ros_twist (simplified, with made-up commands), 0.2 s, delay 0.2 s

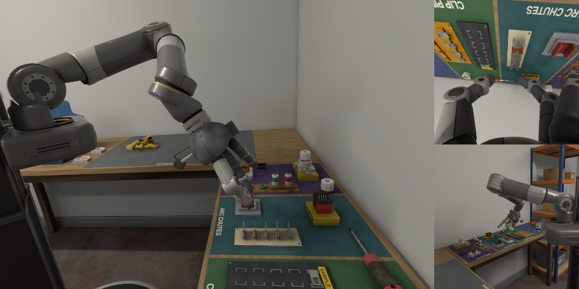R 388 -452 148, 33 -40 -85, 69 72 -7, 48, tips 0 -37 176, 30 123 158, 0 34 178, -30 123 158. Base. Camera 71 -812 414, 54 78 -30, 80 -59 -8

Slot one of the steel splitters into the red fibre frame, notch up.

twist: {linear: {x: -0.032, y: 0.010, z: -0.041}, angular: {x: 0.20, y: 0.00, z: 0.04}}
gripper: {position: 0.048}
thumb: {thumb_x: 0.000, thumb_y: 0.000, thumb_z: 0.000}
index: {index_x: 0.000, index_y: 0.000, index_z: 0.000}
middle: {middle_x: 0.000, middle_y: 0.000, middle_z: 0.000}
ring: {ring_x: 0.000, ring_y: 0.000, ring_z: 0.000}
cmd_vel: {linear: {x: 0.000, y: 0.000}, angular: {z: 0.00}}
